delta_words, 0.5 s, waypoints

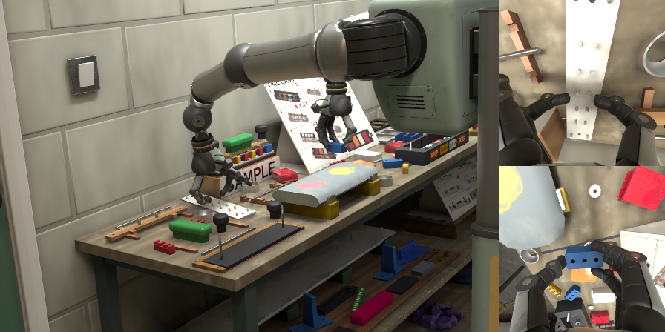R 228 472 2073, -1 100 1, -69 -1 73, 52, tips 0 -32 145, 23 22 145, 0 38 147, -23 21 144. L -125 561 1872, 13 99 11, -77 17 -61, 32, tips 0 26 129, 23 -102 129, 0 -24 130, -23 -103 129. Base. Camera 585, -2 25 97, 100 6 0

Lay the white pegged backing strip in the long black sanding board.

R right 1 close 15t500513497i500500500m500478495r500500500 L down 14 away 1 tipaway 0 open 1t500500500m500500500r500500500 B500500500
